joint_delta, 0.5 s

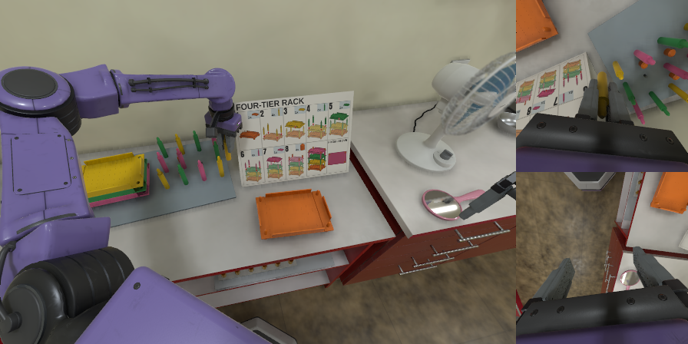R joints 154 56 50 117 89 112 -133, 400 -234 372, 0 0 -100, 56 83 0, 94. L joints 125 54 43 92 -46 -86 55, 535 354 183, 0 1 -100, -6 100 1, 17. Torso joints 831. Base. Head 27 51. Camera 118 34 691, 56 28 -78, 45 -89 0

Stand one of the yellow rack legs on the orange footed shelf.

R500501500501500499501500 L452349545565482587580484 B500500500
